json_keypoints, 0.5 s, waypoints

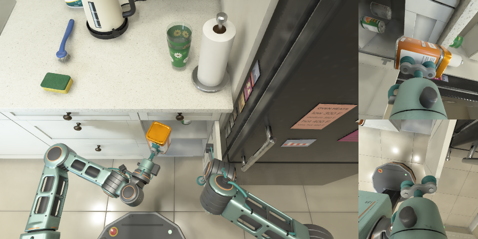R 341 -301 363, 15 6 -99, 39 -92 0, 40. L 458 -114 355, 92 -40 -2, 2 -1 100, 0. Camera 164 -201 1178, 45 0 -89, 0 -100 0
{"right": {"points": [323.2, -308.8, 481.7, 329.0, -273.7, 363.2, 352.2, -329.0, 363.1]}, "left": {"points": [348.0, -66.3, 356.8, 458.1, -114.4, 364.8, 457.8, -114.3, 344.8]}}

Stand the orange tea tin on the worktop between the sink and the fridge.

{"right": {"points": [323.2, -308.9, 481.5, 329.0, -273.9, 363.0, 352.2, -329.2, 363.0]}, "left": {"points": [359.1, -68.2, 528.3, 470.6, -112.9, 537.6, 470.5, -112.8, 517.6]}}
